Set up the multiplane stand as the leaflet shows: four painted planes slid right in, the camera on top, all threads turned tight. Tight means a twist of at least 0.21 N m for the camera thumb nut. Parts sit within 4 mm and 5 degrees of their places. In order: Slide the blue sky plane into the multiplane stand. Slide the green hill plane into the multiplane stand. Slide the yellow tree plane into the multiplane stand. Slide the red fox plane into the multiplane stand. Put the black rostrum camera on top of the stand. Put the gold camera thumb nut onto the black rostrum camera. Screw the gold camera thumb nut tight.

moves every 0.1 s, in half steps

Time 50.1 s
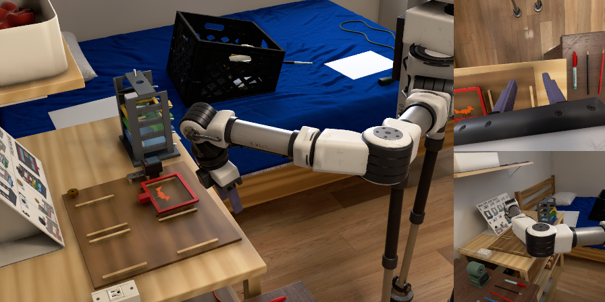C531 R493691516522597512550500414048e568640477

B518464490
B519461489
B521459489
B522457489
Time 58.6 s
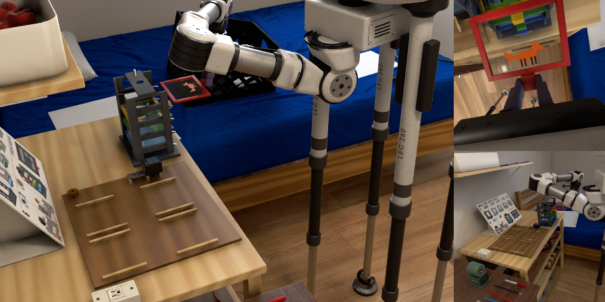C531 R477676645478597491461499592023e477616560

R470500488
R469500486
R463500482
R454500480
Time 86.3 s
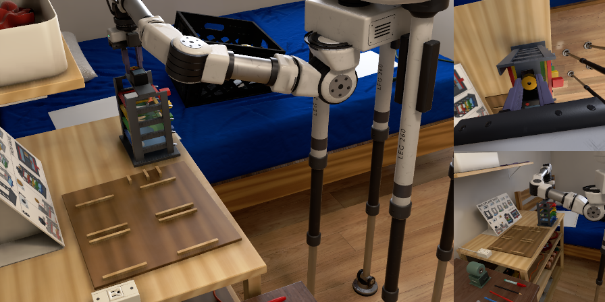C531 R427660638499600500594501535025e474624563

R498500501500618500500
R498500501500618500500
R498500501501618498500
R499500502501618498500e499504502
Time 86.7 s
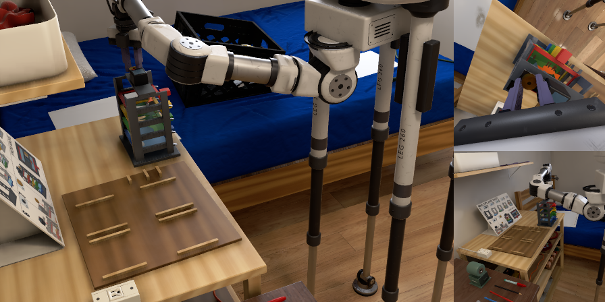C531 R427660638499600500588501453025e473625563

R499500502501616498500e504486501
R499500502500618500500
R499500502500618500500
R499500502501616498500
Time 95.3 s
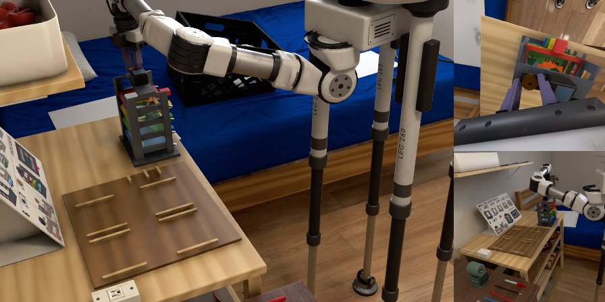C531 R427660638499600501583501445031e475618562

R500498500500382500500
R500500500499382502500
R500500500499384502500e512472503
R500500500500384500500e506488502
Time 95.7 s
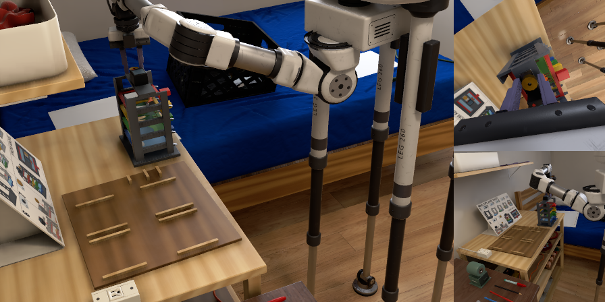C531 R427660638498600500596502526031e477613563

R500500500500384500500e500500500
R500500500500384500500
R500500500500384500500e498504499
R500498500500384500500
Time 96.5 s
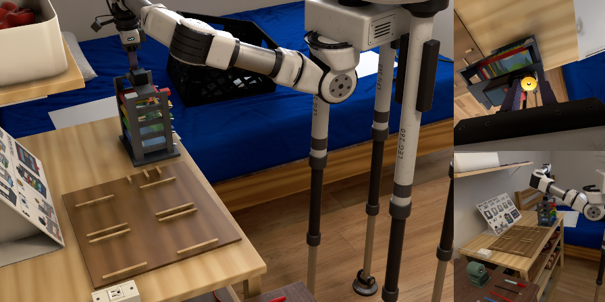C531 R427660638499600501463499593031e477613563

R500500500500384500500e500500500
R500500500500384500500
R500500500498382499500e499500502
R500500500498382499500e498506501
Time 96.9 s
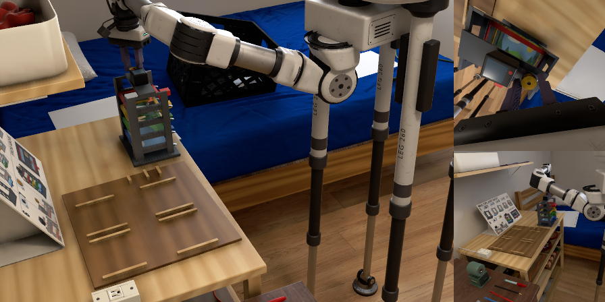C531 R427660638499600501410499543031e478613563

R500502500500392500486
R500500500500432500500
R500498500500474500500
hold
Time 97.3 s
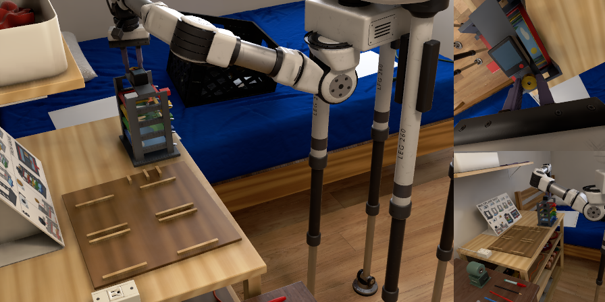C531 R427660638499600501400499492025e478612563

hold
hold
R500500500500508500500
R500500500500546500500
R500500500500588500500
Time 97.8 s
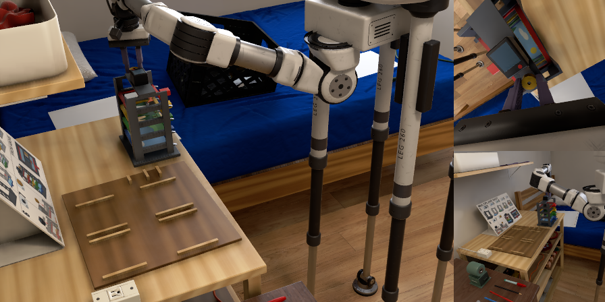C531 R427660638499600501400499506025e478613563

R498500499500612500500
R498500499500616500500
R498500499500616500500
R498500499500616500500
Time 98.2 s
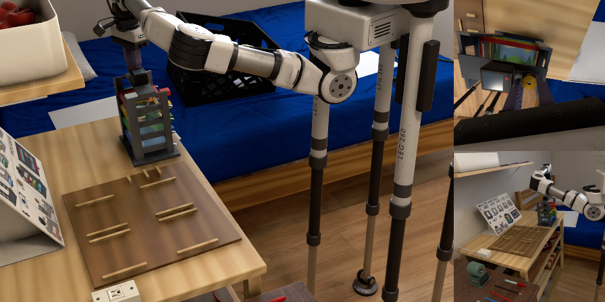C531 R427660638499600500436499577025e476617563

R498500499500616500500
R498500501500618500500e492526500
R498500501500618500500
R498500501501616498500
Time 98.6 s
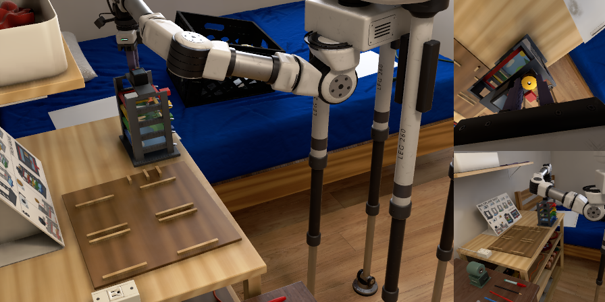C531 R427660638499600500516500599025e475621562

R498500501501616498500
R498500501502616501500
R498500501502616501500
R498500501502616501500e500496500
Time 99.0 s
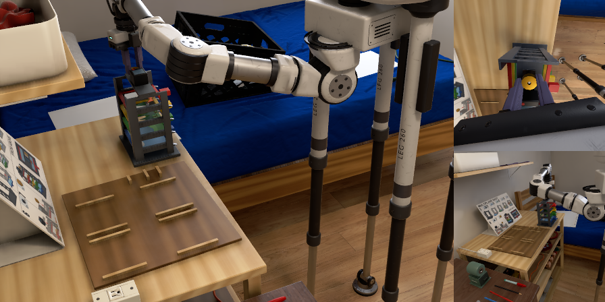C531 R427660638499600500584501554025e474624563

R498500501501618498500
R498500501501618498500
R498500501501616498500
R499500502502616499500e499496502
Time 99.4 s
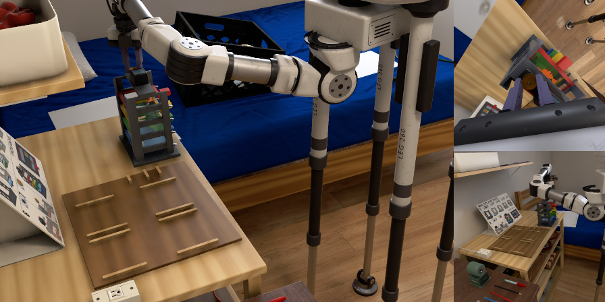C531 R427660638499600500596501473025e473625563

R499500502502616499500e504486499
R499500502500618500500
R499500502500618500500
R499500502500616500500e498506501
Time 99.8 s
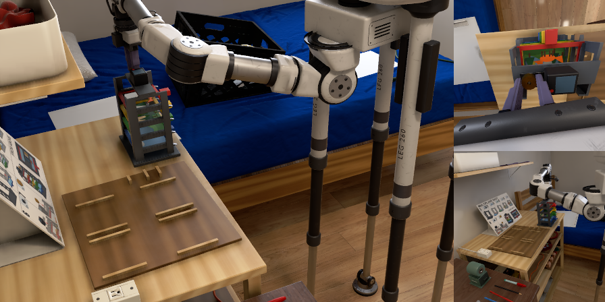C531 R427660638499600500543501410025e474624563

R499500502500616500500e502490501
R499500502500616500500
R499500502501616498500
R500500500501610498510
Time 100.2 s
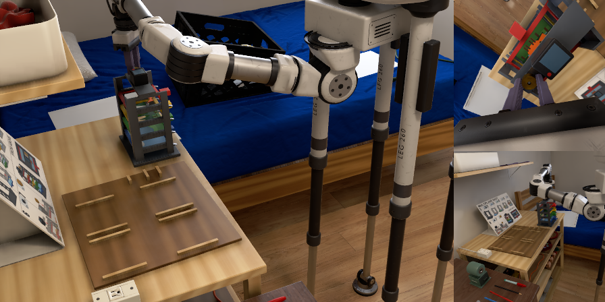C531 R427660638499600500462500408025e474624563

R500500500500570500506
R500500500500528500500
hold
hold
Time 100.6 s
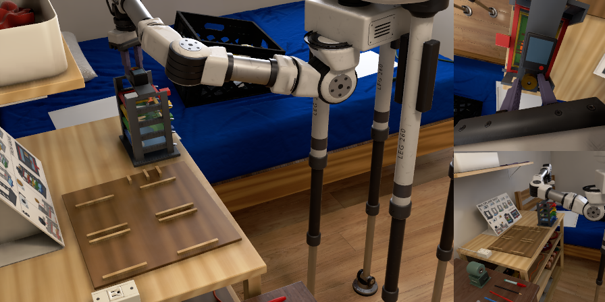C531 R427660638499600500435499424031e473625563

hold
R500500500
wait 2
R500500500500452500500
R500500500500406500500
R500500500500384500500
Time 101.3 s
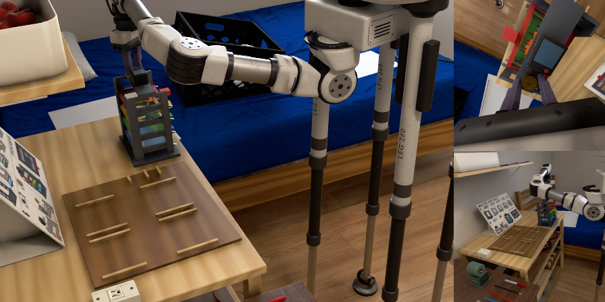C531 R427660638499600500463500407031e474624563

R500500500500384500500
R500500500500384500500
R500500500499384502500
R500500500499384502500
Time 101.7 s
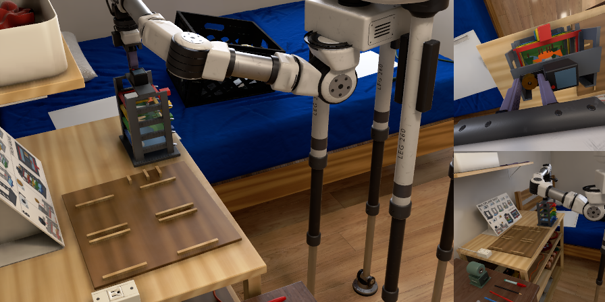C531 R427661638499600500545501410031e475621563

R500500500500384500500
R500500500500382500500
R500500500500382500500
R500500500500384500500
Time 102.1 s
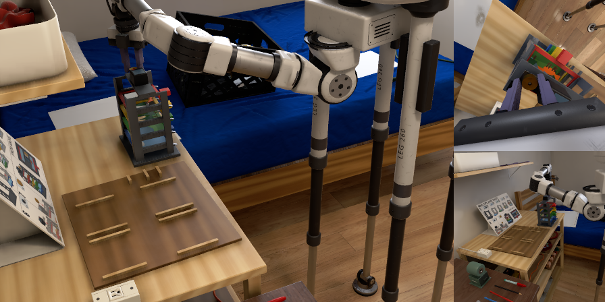C531 R427661638499600500597501475031e476617563

R500500500500384500500
R500500500500384500500
R500498500499384502500e504492499
R500500500499384502500
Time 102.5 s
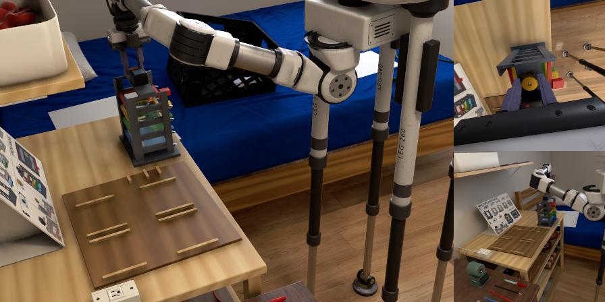C531 R427661638499600501589501546031e477614563

R500500500500384500500e502494501
R500500500500384500500e498504499
R500500500500384500500
R500500500500384500500e500498500
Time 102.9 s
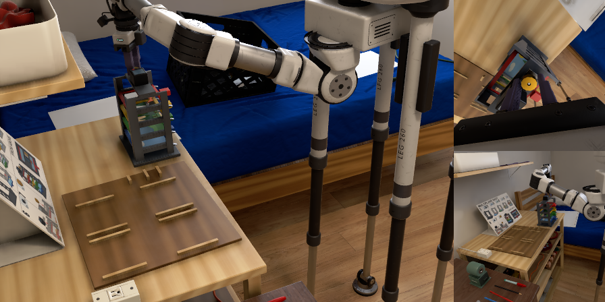C531 R427661638499600501525500597031e477613563

R500498500499382502500e498502499
R502502501500382500500
R500500500500384500500e498506499
R500498500500384500500
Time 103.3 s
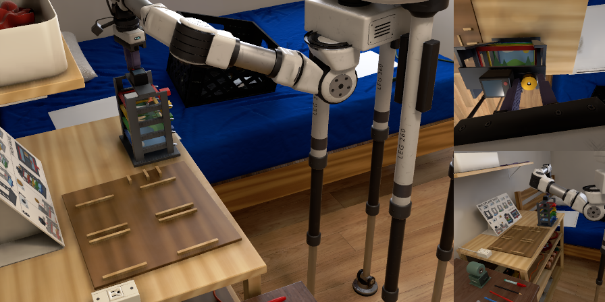C531 R427660638499600501435499576031e477613563

R500500500500384500500
R500500500498384499500e507482504
R500500500498392499486
R500500500500430500500
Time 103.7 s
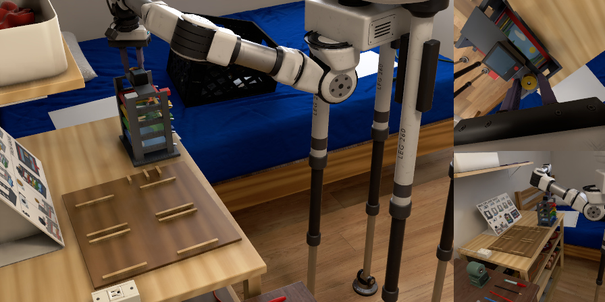C531 R427660638499600500400499504031e478610563

R500500500500472500500
hold
R500500500500508500500
R500500500500548500500
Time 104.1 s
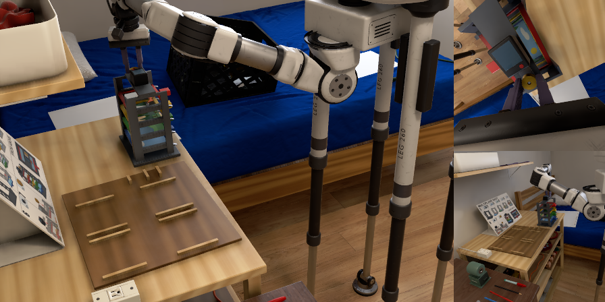C531 R427660638499600501400499493025e479610563

R500500500500588500500
R500500500500610500490
R498500499500614500500
R498500499500614500500
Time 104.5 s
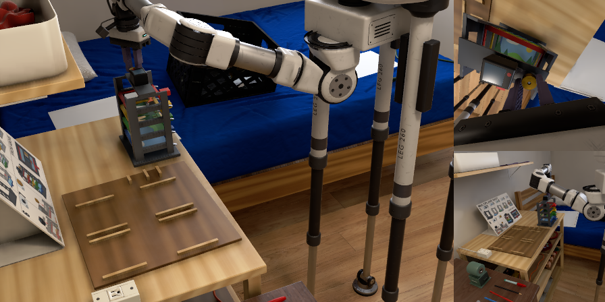C531 R427660638499600500421499561025e477614563

R498500499500614500500
R498500499501614498500
R498500499501614498500
R498500501500614500500
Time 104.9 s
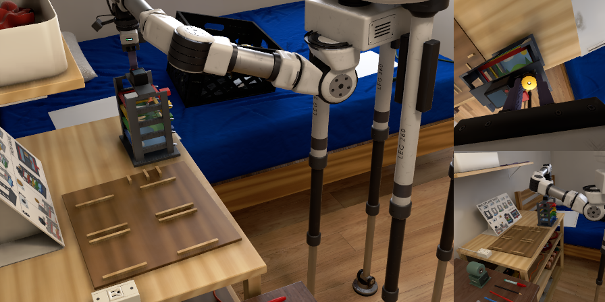C531 R427660638499600500491500600025e476618562

R498500501500616500500
R498500501500616500500
R498500501500614500500
R498500501501614498500
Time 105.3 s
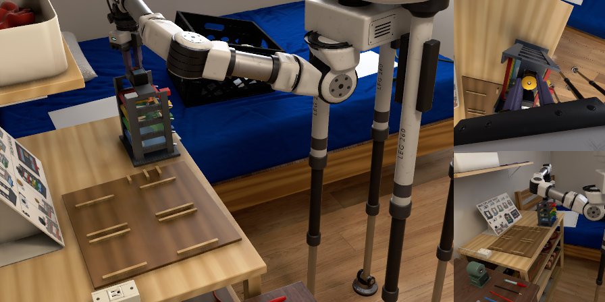C531 R427660638499600500568501574025e475621562

R498500501501614498500
R498500501502614499500
R498500501502614499500e500502500
R499500502502616499500
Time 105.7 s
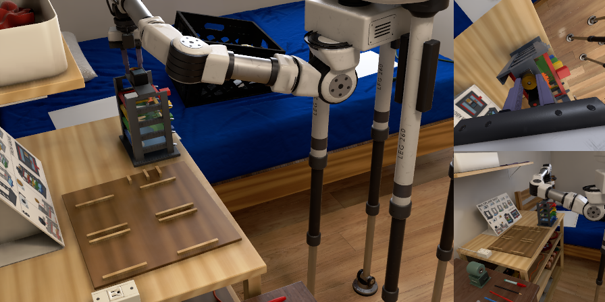C531 R427660638499600500600501500025e474623562

R499500502500612500500
R499500502500592500500
R499500502501570498500
R499500502501560498500
